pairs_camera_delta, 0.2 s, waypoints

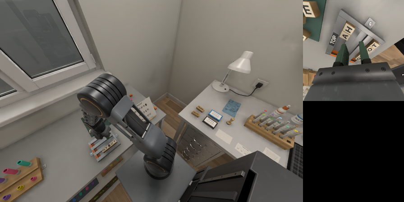R -310 234 695, -1 67 74, 100 5 -4, 30. Base. Camera 742, 0 -66 -75

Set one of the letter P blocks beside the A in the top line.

position x=+2 y=-30 z=+26 rotation rx=+0.5 ry=-13.9 rz=-15.8 | base forward=+0 left=+0 turn_left=+0.0
